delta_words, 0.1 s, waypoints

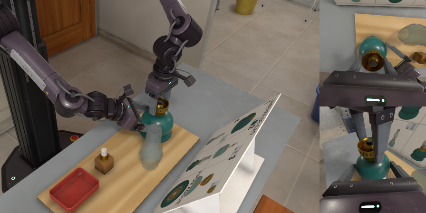R 52 705 762, 83 46 33, 37 0 -93, 102. L 72 657 771, 0 100 0, -60 0 -80, 58. Base. Camera 784, 7 65 76, 99 -11 0

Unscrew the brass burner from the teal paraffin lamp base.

R right 1 away 1 tipaway 0 close 9 L near 1 ccw 10 open 10 B500500500
